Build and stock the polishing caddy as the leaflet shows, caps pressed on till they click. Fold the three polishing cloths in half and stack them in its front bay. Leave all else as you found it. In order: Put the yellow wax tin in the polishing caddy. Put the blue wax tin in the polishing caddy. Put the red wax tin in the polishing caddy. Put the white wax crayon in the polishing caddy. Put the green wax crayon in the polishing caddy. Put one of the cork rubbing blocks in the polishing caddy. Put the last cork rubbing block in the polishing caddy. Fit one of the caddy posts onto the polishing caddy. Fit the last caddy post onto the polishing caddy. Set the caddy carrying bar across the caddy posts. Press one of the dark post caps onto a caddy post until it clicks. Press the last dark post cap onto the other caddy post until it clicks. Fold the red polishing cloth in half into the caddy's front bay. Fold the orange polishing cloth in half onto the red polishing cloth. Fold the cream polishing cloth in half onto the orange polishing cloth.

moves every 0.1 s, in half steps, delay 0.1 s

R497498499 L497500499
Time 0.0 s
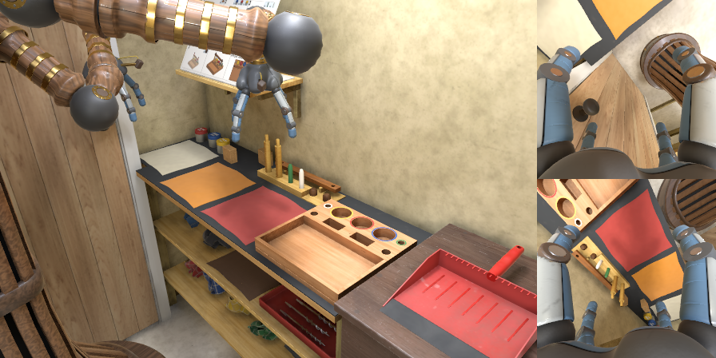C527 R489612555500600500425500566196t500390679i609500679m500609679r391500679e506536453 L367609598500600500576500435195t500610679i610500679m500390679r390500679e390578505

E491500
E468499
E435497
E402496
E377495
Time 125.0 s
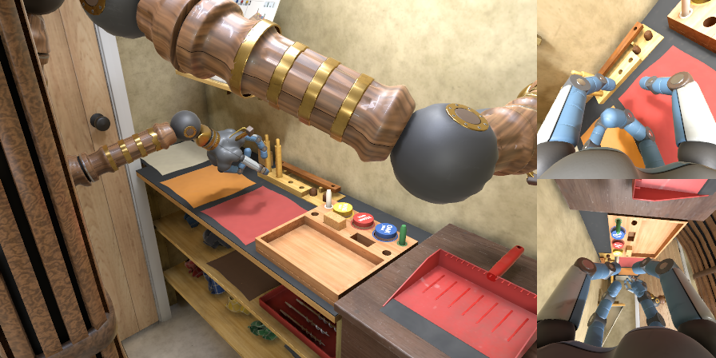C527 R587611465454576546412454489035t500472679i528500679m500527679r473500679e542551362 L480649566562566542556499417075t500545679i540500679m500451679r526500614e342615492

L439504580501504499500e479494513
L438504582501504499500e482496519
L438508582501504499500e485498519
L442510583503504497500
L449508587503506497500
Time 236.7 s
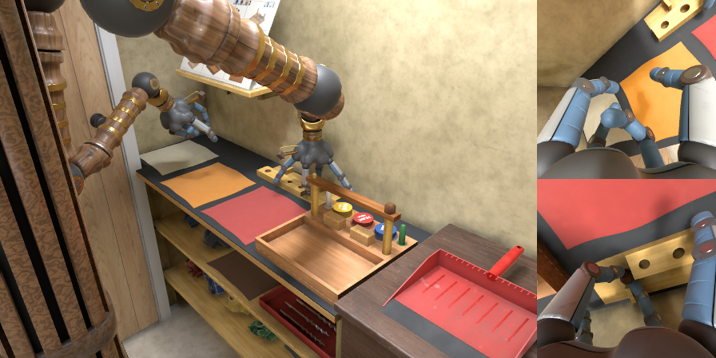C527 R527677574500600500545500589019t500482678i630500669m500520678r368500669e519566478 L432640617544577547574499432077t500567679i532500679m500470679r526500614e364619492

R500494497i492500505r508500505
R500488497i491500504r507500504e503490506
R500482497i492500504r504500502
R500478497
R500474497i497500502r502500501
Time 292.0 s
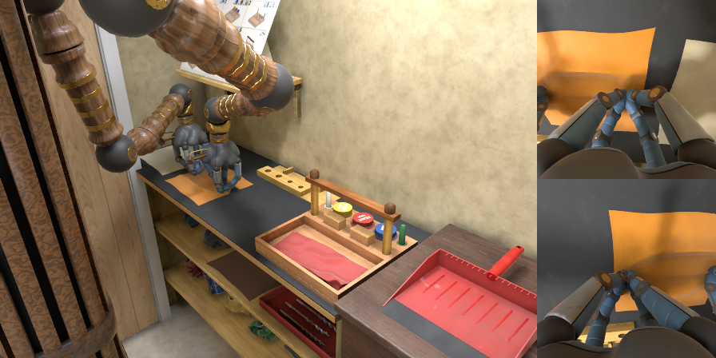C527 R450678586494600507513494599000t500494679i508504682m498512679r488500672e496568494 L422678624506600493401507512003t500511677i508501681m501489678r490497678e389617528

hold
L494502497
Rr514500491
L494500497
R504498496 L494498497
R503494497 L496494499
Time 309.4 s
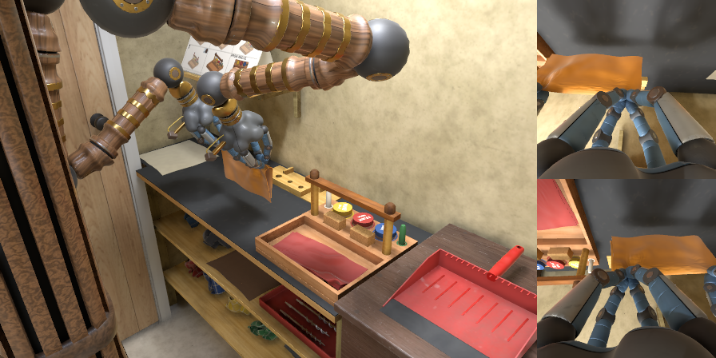C527 R487632536534586538501460592002t500490680i512497680m502512684r491504680e547542456 L459633573544586525410541517002t500511677i509501681m502490678r490497678e359619492

R543498447500500497500e528482444 L543498447
R543500447e528480441 L543500447500500497500
R543498447501500499500e526478437 L543500447500500497500
R543500447503500497500e522480438 L542500446503500497500
R543500447e522474438 L542498446503500497500
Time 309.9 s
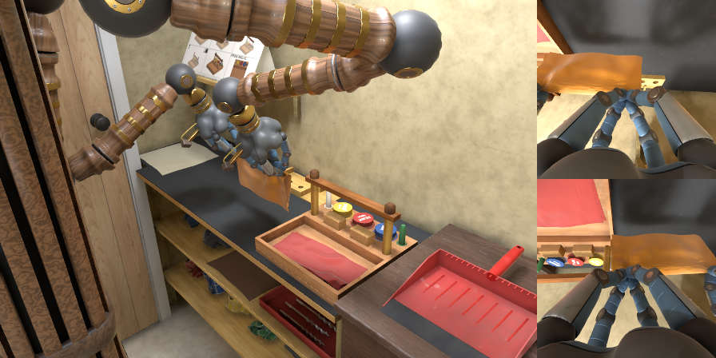C527 R500632522536585539500459591002t500490680i512497680m502512684r491504680e555537440 L471632559546585526411543517002t500511677i509501681m502490678r490497678e359619492

R543498447500500497500 L543498447
R543498447500500497500 L545500449501500499500
R545500449 L543500447501500499500
R543500450501500499500e513470433 L542500449500500497500
R542498449e510466436 L543500450501500496500
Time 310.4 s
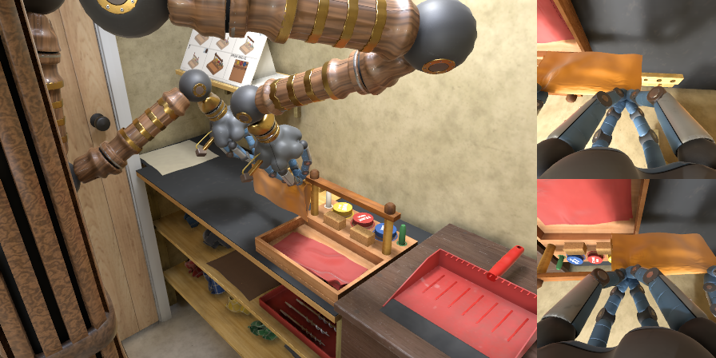C527 R512632508537584540499458591002t500490680i512497680m502512684r491504680e560531421 L483632545547584528412544518002t500511677i509501681m502490678r490497678e362619494

R543498450500500497500e508468436 L543500450
R543500450500500497500e505468436 L542502449
R543500450501500499500e501466438 L543500450501500499500
R545498452501500499500e499466434 L543502450
R545500452501500499500e496468436 L543500450501500499500
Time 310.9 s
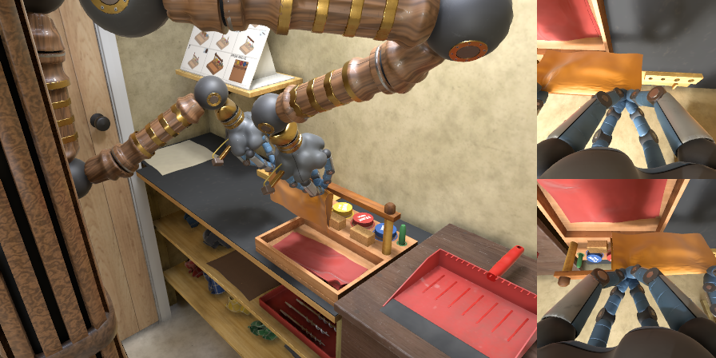C527 R525632495539583541498456590002t500490680i512497680m502512684r491504680e562522403 L496632531549582529413545518002t500511677i509501681m502490678r490497678e369620497

R546500450e489482421 L543500450
R545498452500500497500e482498404 L545500452
R545498452 L544500453
R539500458e480492424 L538502456500500497500
R534500463e477500424 L533502462
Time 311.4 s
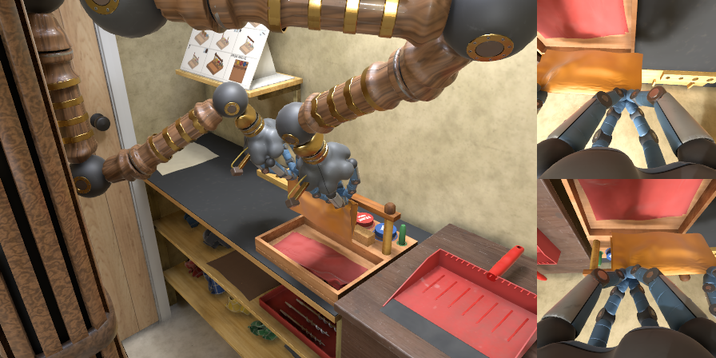C527 R538632481540582542497456590002t500490680i512497680m502512684r491504680e559517381 L509633518549582530413546518002t500511677i509501681m502490678r490497678e380620501

R527500471 L526500472
R520498478 L520500478
R514498485 L514500485
R510500490 L507500490
L503500494
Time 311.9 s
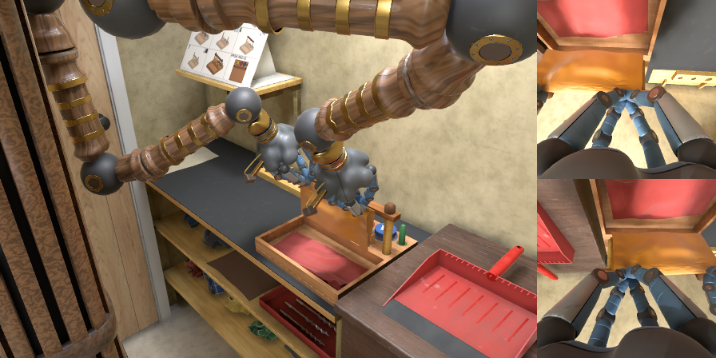C527 R545633474540582542497456590002t500490680i512497680m502512684r491504680e555515368 L516633510550581530413547518002t500511677i509501681m502490678r490497678e387620503

hold
hold
hold
L496498502
hold
hold
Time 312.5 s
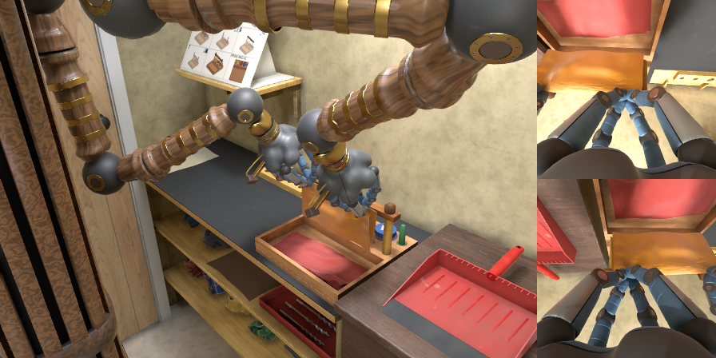C527 R546633473540582542497456590002t500490680i512497680m502512684r491504680e554515367 L517633509550581529413547518002t500511677i509501681m502490678r490497678e388620503

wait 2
R497500500501500499500 L497502500
R497504500 L496506502
R497510500 L496510502
R496514502 L496514502
R497518503500498500500 L494518503
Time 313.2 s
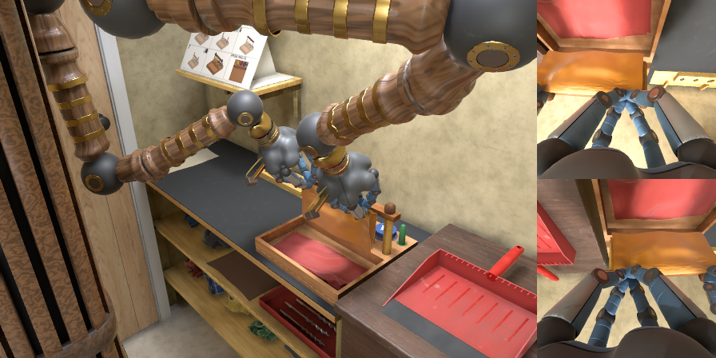C527 R546635473540581542497455589002t500490680i512497680m502512684r491504680e554517367 L517635510550581529413547518002t500511677i509501681m502490678r490497678e387620503

R497520503 L494520503500498500500
R497522503 L494522503
R497522503 L496524504
R499520504 L497522506
R502518507e497522497 L502518507
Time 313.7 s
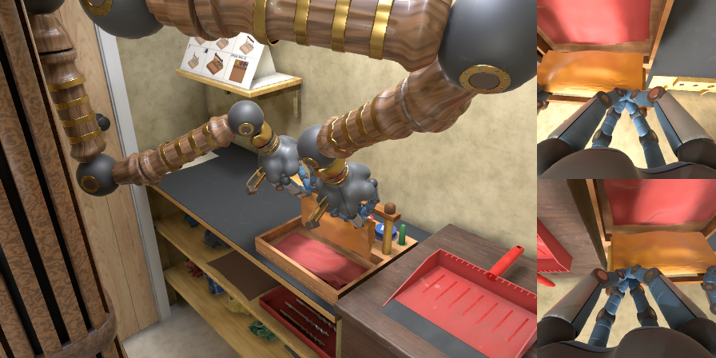C527 R546641474539581543496455589002t500490680i512497680m502512684r491504680e553522367 L517641510550582530413546518002t500511677i509501681m502490678r490497678e385620502

R506516508e493528493 L503514508
R506510508e493524493 L506510508
R506506508e497514497 L506508508
R504504507e500506500 L503506508
R502502504 L502504507
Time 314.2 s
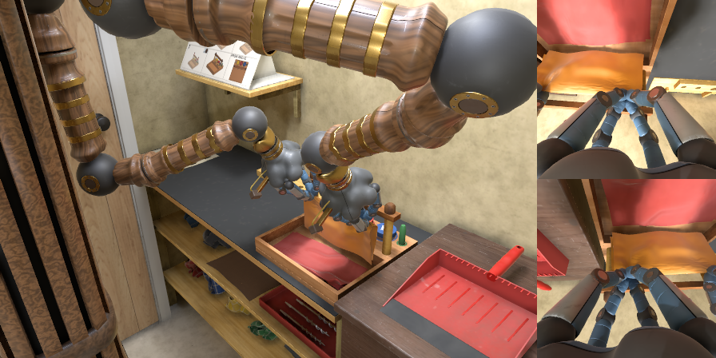C527 R548645476539581542496455589002t500490680i512497680m502512684r491504680e552529367 L519645512550582530413546518002t500511677i509501681m502490678r490497678e385620502

R500502503
R497504500 L497502500
R494504497499500501500 L494506497
R493508493 L491510495499500501500
R490512493499500501500 L488512495
